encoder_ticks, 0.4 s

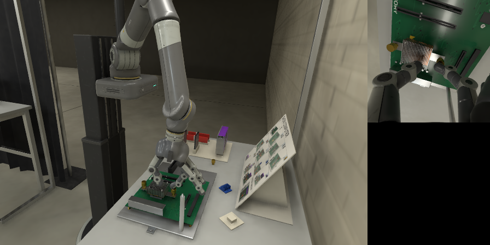R joints 37 49 -2 109 -17 31 -51, 417 -327 93, -12 -3 -99, 97 22 -13, 23, tips 0 -25 176, 30 124 157, 0 21 177, -30 124 157. Torso joints 956. Base. Camera 674 -950 566, -29 89 -34, 95 32 3
2473,2605,2023,3285,1852,2402,1466,23,0,-25,176,30,124,157,0,21,177,-30,124,157,956,0,0,2048

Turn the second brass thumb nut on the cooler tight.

2433,2619,1959,3269,2081,2458,1825,32,0,-26,176,30,124,157,0,29,181,-30,124,157,956,0,0,2048
